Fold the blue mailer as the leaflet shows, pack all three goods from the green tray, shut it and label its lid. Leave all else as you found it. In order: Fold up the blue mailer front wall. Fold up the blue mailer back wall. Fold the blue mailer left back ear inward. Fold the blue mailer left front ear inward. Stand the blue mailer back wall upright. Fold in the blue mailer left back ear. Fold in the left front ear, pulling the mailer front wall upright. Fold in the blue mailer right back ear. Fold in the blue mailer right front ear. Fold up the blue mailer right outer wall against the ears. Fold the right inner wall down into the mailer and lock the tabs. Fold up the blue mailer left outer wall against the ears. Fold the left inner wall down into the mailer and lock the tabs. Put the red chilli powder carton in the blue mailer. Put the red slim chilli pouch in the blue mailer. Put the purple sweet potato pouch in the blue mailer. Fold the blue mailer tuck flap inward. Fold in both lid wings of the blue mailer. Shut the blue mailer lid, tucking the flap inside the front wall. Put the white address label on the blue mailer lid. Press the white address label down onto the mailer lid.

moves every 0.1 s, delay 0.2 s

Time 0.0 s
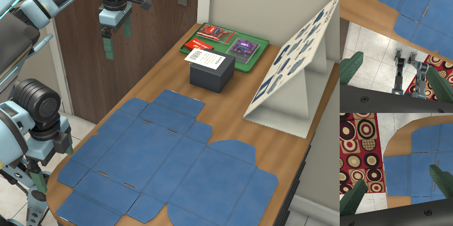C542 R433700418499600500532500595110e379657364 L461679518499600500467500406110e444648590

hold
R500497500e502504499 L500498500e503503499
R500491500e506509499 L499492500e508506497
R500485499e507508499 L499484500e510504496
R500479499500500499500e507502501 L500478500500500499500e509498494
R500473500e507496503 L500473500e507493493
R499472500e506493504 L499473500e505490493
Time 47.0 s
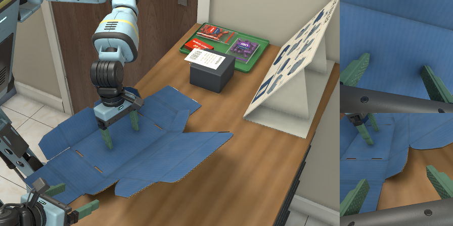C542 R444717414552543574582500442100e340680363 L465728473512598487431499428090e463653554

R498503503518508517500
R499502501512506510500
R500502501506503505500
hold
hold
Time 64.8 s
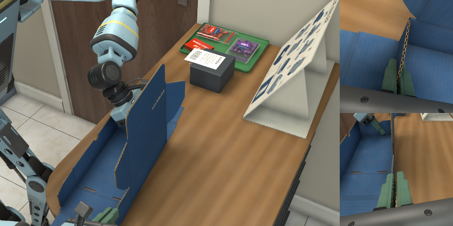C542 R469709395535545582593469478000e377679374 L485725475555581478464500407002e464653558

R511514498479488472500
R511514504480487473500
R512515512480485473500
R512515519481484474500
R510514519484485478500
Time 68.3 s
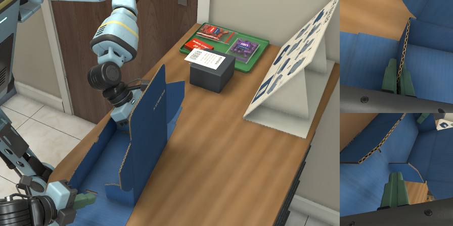C542 R448717409555552565533415541000e340679362 L485725474555581479464500407002e464653557

R449501510498484502500
R457505520498487501500
R475510528498491501500
R494513530499494501500
R508513529e516512502
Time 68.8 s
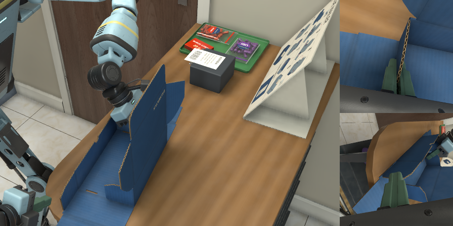C542 R423716412534555576522417551000e329674361 L485725474555581479464500407002e464653557

R520510517e523513503
R530504499500499500500
R532501489500497500500
R528500491500496500500
R525500498500496500500
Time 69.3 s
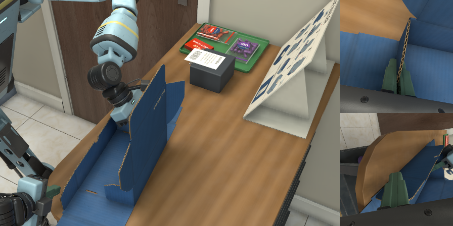C542 R432721420530556577519417552000e342681363 L485725474555581479464500407002e464653557

R525500504500496500500
R524500509500494500500
R522500514500492500500
R518500519500492501500
R513500522500493504500
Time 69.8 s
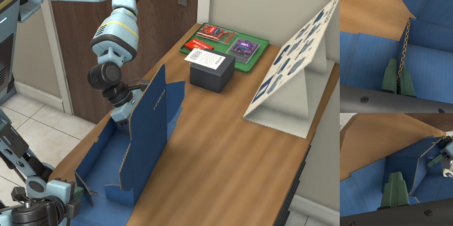C542 R445721421521556580514417554000e359686369 L485725474555581479464500407002e464653557

R508501523501494506500
R503501523501495507500
R497501523501496508500
R493500522500497507500e509498504
R489500520500498506500e502498500
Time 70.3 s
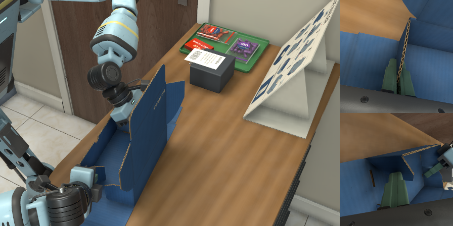C542 R449721435504556583516418555000e371687374 L485725474555581479464500407002e464653557

R485500517e494500497
R487501511500501502500
R492501505
R505501494501500499500
R520501478501499496500
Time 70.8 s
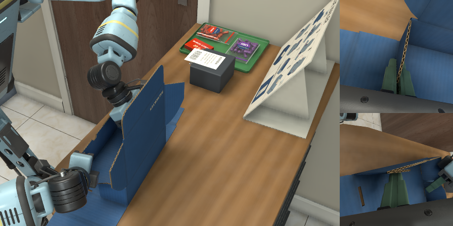C542 R444721442501556583521419555000e370687374 L484725474554581477461499408002e464653558

R523500465500501493500
R513500459499505490500
R503501466499506490500
R500501484
R501500497
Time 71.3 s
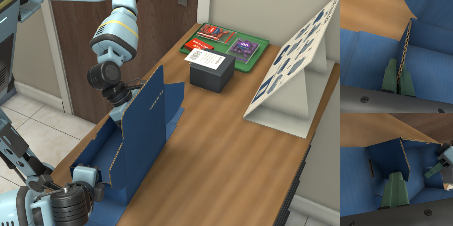C542 R451721427511556582513417555000e367686372 L484725474554581477462499407002e464653558

hold
hold
hold
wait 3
R494496488498508501500
R487491474496516502500
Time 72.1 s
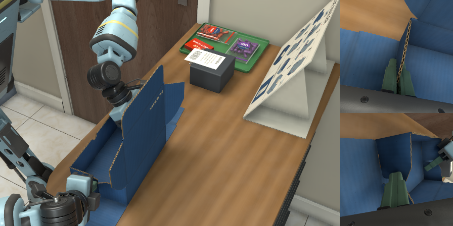C542 R450721425513556582511417555000e367686372 L484725474554581477462499407002e464653558

R481488463496521503500
R478487459496523504500e449473479
R477486456495525504500
R478487456495524504500 L502505502
R479497455497516503500 L502503502498499500500
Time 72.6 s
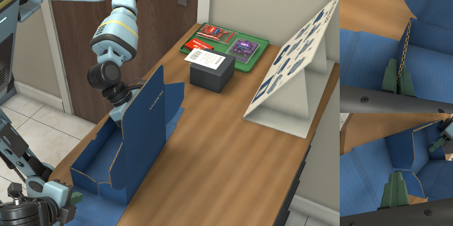C542 R441715408537563569534422553000e341675361 L484725474554581477462499407002e464653558

R482508457500508501500 L502501503495499502500
R489518468502503499500 L501501502493499502500
R495525481503500498500 L501501502492499503500
R500527493503500497500 L500501501492500503500
R504524504502500497500 L500501501492500503500
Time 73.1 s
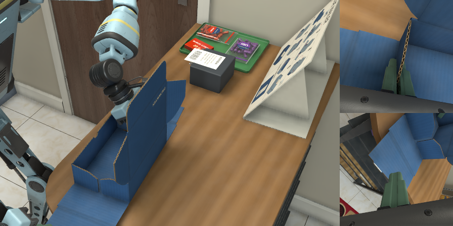C542 R432718387549565558547424545000e329670360 L485725475552581473464492407002e464654563

R511514518502500498500
R517503528502500499500
R517486527502500499500
R513474520 L500501500
R507480510501500499500e505493498
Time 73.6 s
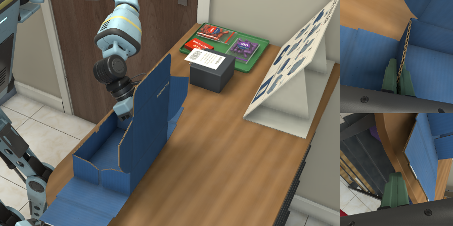C542 R437725394551560561544420542000e334676361 L485725475550580466464483408002e463655566

hold
R500500500
hold
R501499501500499499540
R506493504499496494540
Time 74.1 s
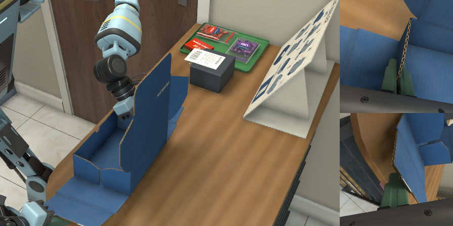C542 R440718398552559562542419541000e335674361 L485725475550580466464483408002e463656567

R512487508499492488540
R513489515503492489539
R512494523507494492500
R512497526508495495500
R512499525507495497500
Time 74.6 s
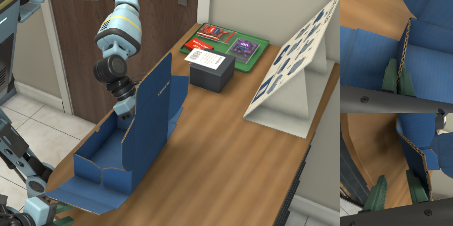C542 R444714403553549569526413542049e339678362 L485725475550580465464482408002e463656567

R510500518504495499500 L499501499503500498500
R507501510502494501500 L499501499506500497500
R506502505499494503500 L499502498507501497500
R506503504495494504500 L500502498508501497500
R507500506492494505500 L500504499508501497500
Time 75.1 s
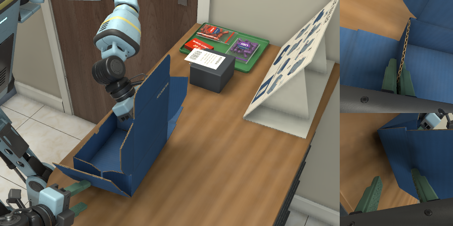C542 R449714412547541578520409536051e348684365 L485725475551580470464488407002e464655563

R507498509491493505500 L500505500508500497500e500495484
R509496513492493504500 L500506501506500497500
R510498517491494504500
R509498520488497501500
R508498521485500498500
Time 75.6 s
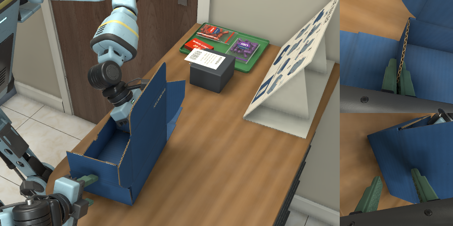C542 R453713417533556576521417552051e360681367 L485725474554581478464499407002e464653558

R507499523482501497500
R508500524478502497500e518482502
R506503518474504498500
R503504510472506498500
R502507506471507497500
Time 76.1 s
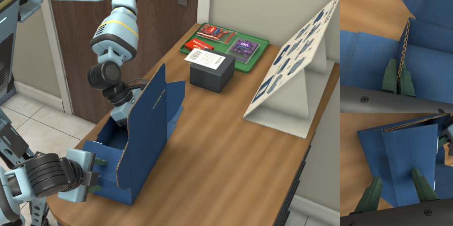C542 R457712428535578552519440577051e368672368 L485725475555581479464500407002e464652557

R503510504471508497500
R503514503473509496500
R503517502477509496500
R502521501482508496500
R501523500488506497500
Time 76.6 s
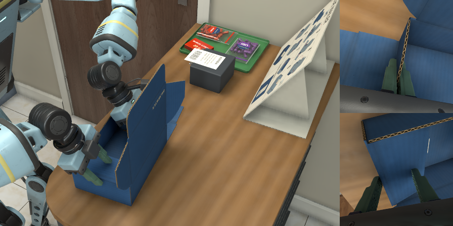C542 R458716429544590499530486594052e382667374 L485725475555581479464500407002e464652557

R501518500495503499500
hold
hold
R500505500
R500505498501500501490
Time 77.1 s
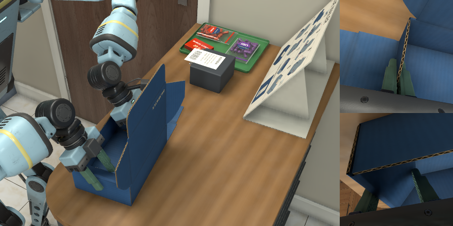C542 R458721429547586481537500593052e386670377 L485725475555581479464500407002e464652557

R498506490500500501490
R497506481500500501490
R498504485501500500465
hold
R499501497
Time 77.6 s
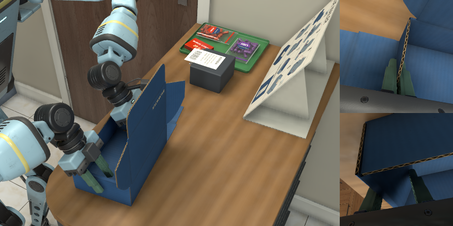C542 R457723424547586481537500593036e382670375 L485725475555581478464500407002e464652557

hold
hold
hold
R500501498
R500499498
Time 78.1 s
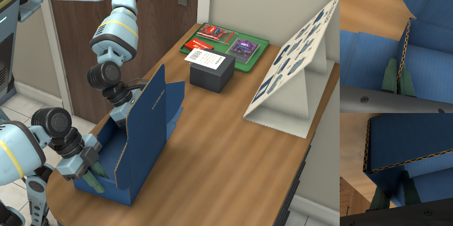C542 R457722424548586483536498593020e381670374 L485725474555581478464499407002e464652557

hold
hold
hold
R500509498
R500517498
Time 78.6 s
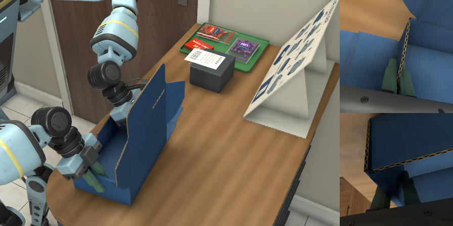C542 R457722424548586483536498593019e381670374 L485725474554581477464499407002e464653558

R499521498
R500527498
R499528498498501503500
R499529498
hold
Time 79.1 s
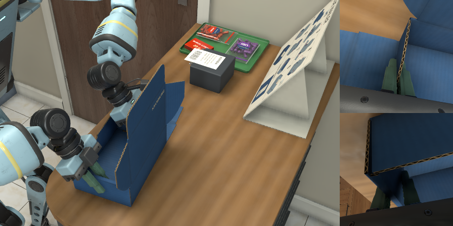C542 R457723424550585482536498593019e381670374 L485725474555581478464499407002e463653557

hold
hold
R499518498
R499509498
R499504498
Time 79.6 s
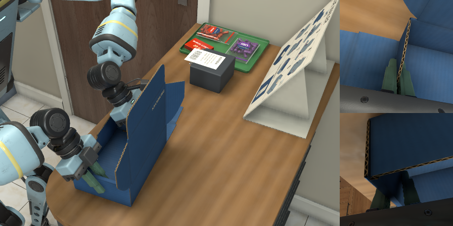C542 R457723424551584482537498593019e381671374 L485725474555581478464499407002e464653557

R499501498
R499500499
R500501499
R500505500
R500509500
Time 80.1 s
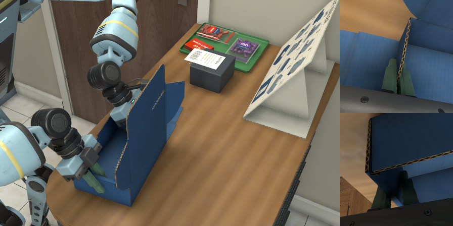C542 R457722424548586482537498593015e381670374 L485725474555581478464499407002e464653558

R500513500
R500517499
R500518499
hold
hold
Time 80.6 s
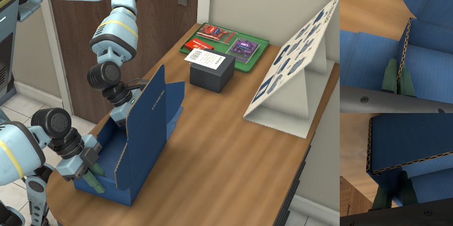C542 R457723424549585482537499593015e381670374 L485725474555581478464499407002e464652557

R500512499
R500507499
R500503500
R500500500
R500499500
hold
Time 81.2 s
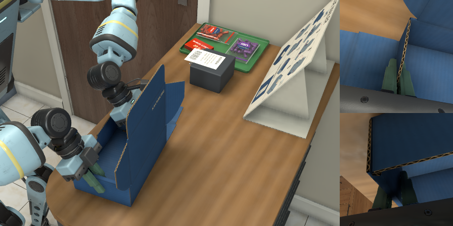C542 R457723423548586482537499593014e381670374 L485725474555581478464499407002e464653557

R500504500500500501504
R500509500500500501500
R500512500
R500516500
R500517500
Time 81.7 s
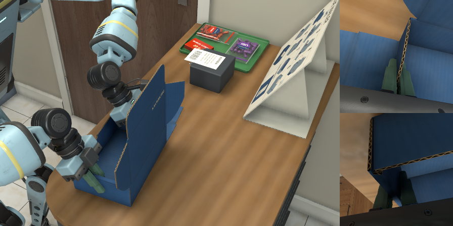C542 R457723423548586482537499593013e381670374 L485725474555581478464500407002e464652557

hold
hold
hold
hold
R500510500
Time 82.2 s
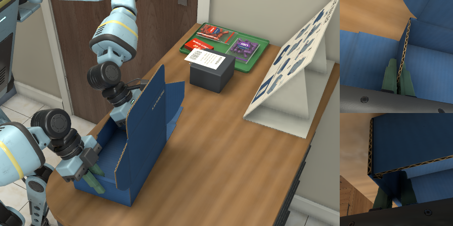C542 R457723423549585481537499593013e381671374 L485725474555581478464499407002e464653557

R500505500
R500501501
R500498501
hold
hold
R501504501500500501504
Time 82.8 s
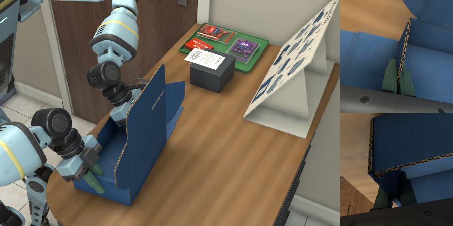C542 R457723423547586481537500593012e381670374 L485725474555581477463499407002e464653558

R501508501
R501511501
R500514501
R500515501
hold
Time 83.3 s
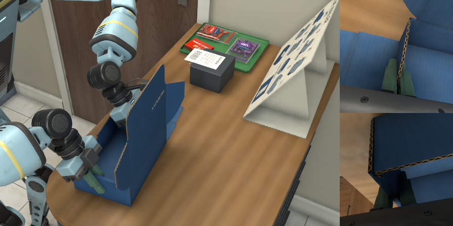C542 R457723423548586482536500593012e381670374 L485725474555581478464500407002e464652557

hold
hold
R500510501500501502490
R500505501
R501501501
R501497502501501501495
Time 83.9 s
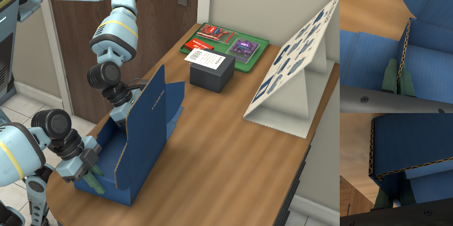C542 R457724423548586481536501593009e381671374 L485725474555581478464500407002e464653557

R501496502
hold
R501498502502500501500
hold
hold
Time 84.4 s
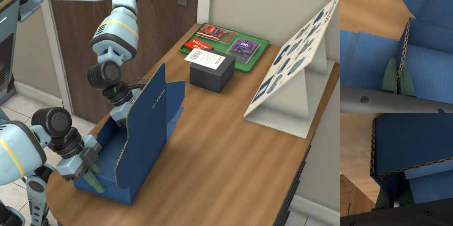C542 R457723423547586480536502593009e382670375 L485725475555581477463498407002e464653558

R501504502
R501509501
R501513501
R501514501
R501515501
hold
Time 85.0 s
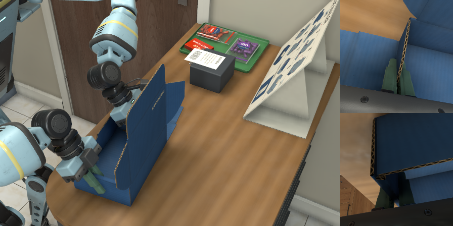C542 R457724423548586481536501593009e381671375 L485725475555581478464500407002e464652557

hold
R501512501501501501509
R501509501
R502506501
hold
R502506501
R502509501
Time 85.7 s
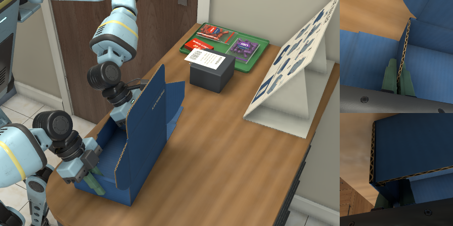C542 R457725423547586481537501593010e381671375 L485725475555581478464500407002e464653557

R502511501
R501511501
R501509501
hold
hold
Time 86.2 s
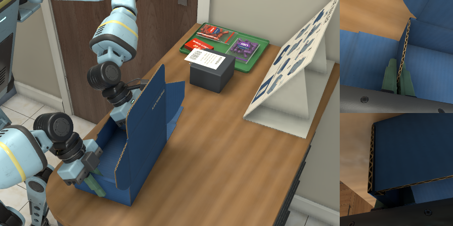C542 R457727423547586481537501593010e381672375 L485725475555581478464500407002e464652557

L501501500500500500500
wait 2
R501506501
R501505501501500500505 L501502500500500500528
R501504501 L500504500
R501503501 L498501501
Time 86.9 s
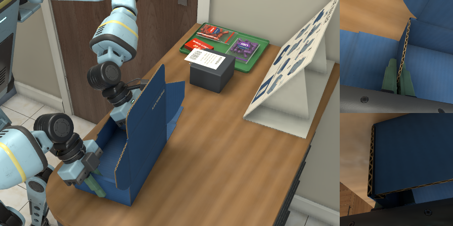C542 R457727423547586481537500593010e381672375 L485725475555581478464499407012e464652557

L493491503
L488478505
R500503500 L485465506
L483464507
L486471506
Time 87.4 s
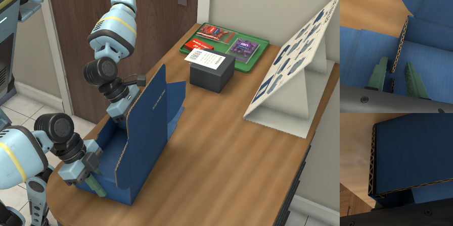C542 R457727423547586481537500593009e381672375 L481719476555581478464500407030e463647560

L491480504
L496491502
hold
L500501500
hold
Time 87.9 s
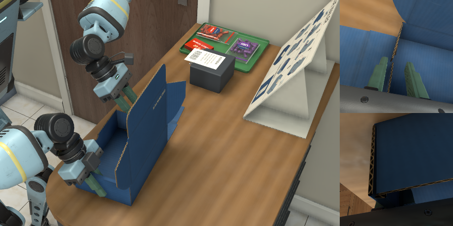C542 R457727423547586481537500593009e381672375 L475707479555581478464500407030e463642562

L500500503499501502469
L499498511494501509500
L499496520489501516500
L498496527487502520500
L499497530484501522500
L503502530482499523500
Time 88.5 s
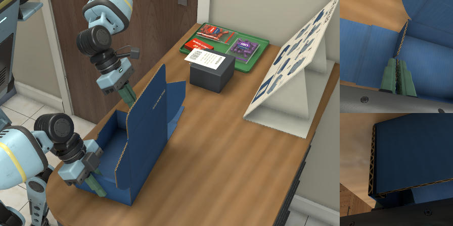C542 R457727423547586481537500593009e381672375 L474705486537586466464479409000e460644581

L508507531482497523500
L510511531483495522500
L512511531483494522500
L512511532482495521500
R500502500 L513512534484496518500
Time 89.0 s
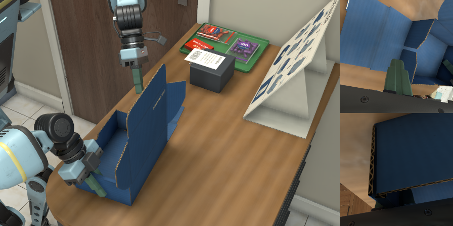C542 R457727423547586481537500593009e381672375 L479708503505578438488439422000e448654609

R500500499504500499500 L515514537490497511500
R500498499507500497500 L514517535495499505500
R499498498507500497500 L509522523496500501500e493506506
R500499499507500497500 L505526510496500500500
R500500499508500497500 L501526500497500500500
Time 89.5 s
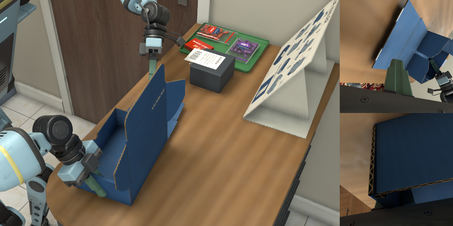C542 R457727423549586488536493593009e378673373 L486717521495565424504424435000e439661618

R500501499507500497500 L497521489497501501500
R500499500 L494510476497501500500
L493498468498500500500
L495481471498499500500
L497474480
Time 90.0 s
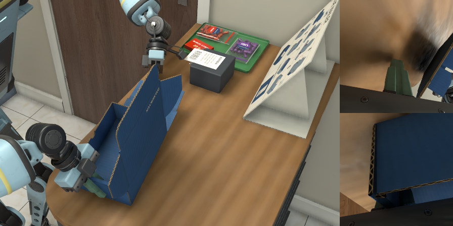C542 R457727423552585495536483592009e374673371 L485725515495561421503421439000e442666614

L498484490499500500500
L499496497
hold
hold
L502493493496505495540
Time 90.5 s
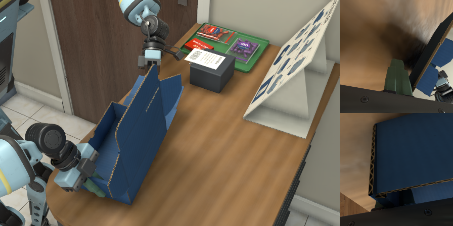C542 R457727423552585496536483592009e374673371 L484717508495559420504420441000e444664612

L503487485492508491540
L498489479489508494540e506508491
R500500500 L493494476489506499540e506512489
L491496474491505501500e506517487
R500500500499500500500 L491497474493505502500e506519485
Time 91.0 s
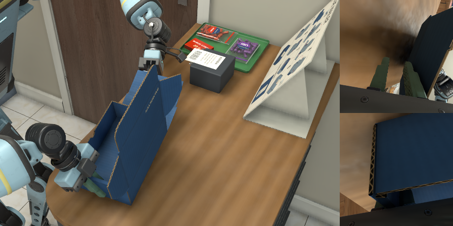C542 R457727423552585496536482592009e374674371 L483713499490548413491412453040e446668609

R500500503497500501500 L494501480496505503500e506516485
R502498504495500502500 L498502487499506502500e506511485
R501499503494499503500 L500503492504506501500e507506485
R500501502493499503500 L500504493508506500500
R500503501493499502500 L500502491509507499500
